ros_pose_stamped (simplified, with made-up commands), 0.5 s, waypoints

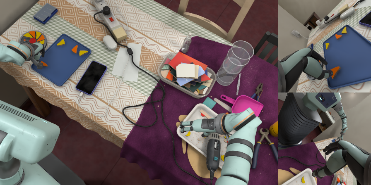R 550 -275 171, 1 12 -99, -45 89 11, 61, tips 12 3 105, 18 76 105, 3 76 105. L 453 399 47, 0 1 -100, -91 -42 0, 12, tips 13 -22 105, 13 -56 106, 5 -36 62. Base. Camera 134 -292 1155, 38 23 -90, 63 -77 7
right_pose: {position: {x: 0.5496, y: -0.2751, z: 0.1712}, orientation: {x: -0.231, y: 0.971, z: 0.060, w: 0.019}}
right_gripper: {position: 0.0608}
right_thumb: {thumb_x: 0.0123, thumb_y: 0.0025, thumb_z: 0.1048}
right_index: {index_x: 0.0181, index_y: 0.0760, index_z: 0.1053}
right_middle: {middle_x: 0.0035, middle_y: 0.0759, middle_z: 0.1054}
left_pose: {position: {x: 0.4533, y: 0.3986, z: 0.0473}, orientation: {x: -0.843, y: 0.537, z: 0.004, w: 0.001}}
left_gripper: {position: 0.0119}
left_thumb: {thumb_x: 0.0128, thumb_y: -0.0220, thumb_z: 0.1049}
left_index: {index_x: 0.0126, index_y: -0.0565, index_z: 0.1058}
left_middle: {middle_x: 0.0051, middle_y: -0.0364, middle_z: 0.0618}
base: {forward: 0.0000, left: 0.0000, turn_left: 0.000}

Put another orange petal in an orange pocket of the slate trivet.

right_pose: {position: {x: 0.5494, y: -0.2748, z: 0.1714}, orientation: {x: -0.231, y: 0.971, z: 0.059, w: 0.019}}
right_gripper: {position: 0.0614}
right_thumb: {thumb_x: 0.0123, thumb_y: 0.0023, thumb_z: 0.1047}
right_index: {index_x: 0.0175, index_y: 0.0769, index_z: 0.1051}
right_middle: {middle_x: 0.0035, middle_y: 0.0761, middle_z: 0.1054}
left_pose: {position: {x: 0.4519, y: 0.3978, z: 0.0145}, orientation: {x: -0.846, y: 0.534, z: -0.001, w: -0.002}}
left_gripper: {position: 0.0116}
left_thumb: {thumb_x: 0.0130, thumb_y: -0.0214, thumb_z: 0.1049}
left_index: {index_x: 0.0125, index_y: -0.0562, index_z: 0.1058}
left_middle: {middle_x: 0.0050, middle_y: -0.0364, middle_z: 0.0619}
